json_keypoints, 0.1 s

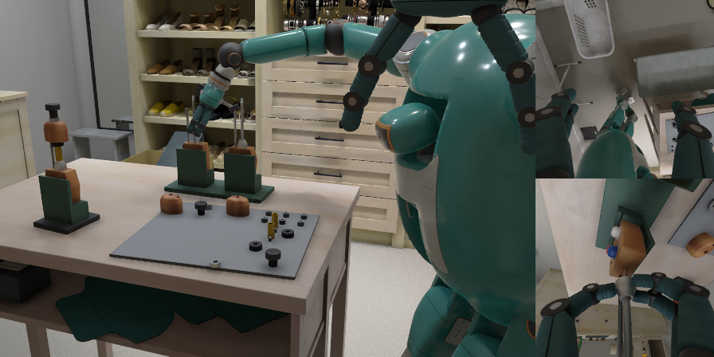R 550 -526 159, 48 -2 -88, 4 100 0, 16, tips 0 -18 129, 12 16 130, -12 14 131. L 301 437 381, -1 0 -100, 82 -58 -1, 126, tips 0 75 145, 12 -74 147, -12 -74 147. Base. Camera 485 837 466, -10 -95 -31, -99 10 0
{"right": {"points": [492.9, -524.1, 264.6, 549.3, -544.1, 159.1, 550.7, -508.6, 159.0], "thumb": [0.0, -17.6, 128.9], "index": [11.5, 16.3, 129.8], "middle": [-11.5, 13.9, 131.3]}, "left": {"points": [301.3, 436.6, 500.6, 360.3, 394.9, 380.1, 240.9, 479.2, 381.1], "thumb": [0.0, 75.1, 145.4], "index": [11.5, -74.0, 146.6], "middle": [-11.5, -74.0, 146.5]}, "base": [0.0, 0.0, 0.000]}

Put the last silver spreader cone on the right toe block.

{"right": {"points": [492.7, -524.0, 248.5, 549.6, -536.7, 143.1, 550.4, -516.1, 143.0], "thumb": [0.0, -9.5, 123.9], "index": [11.5, 9.0, 127.7], "middle": [-11.5, 9.7, 129.0]}, "left": {"points": [301.3, 436.5, 500.7, 360.3, 394.8, 380.2, 240.9, 479.1, 381.2]}, "base": [0.2, 0.1, 0.000]}
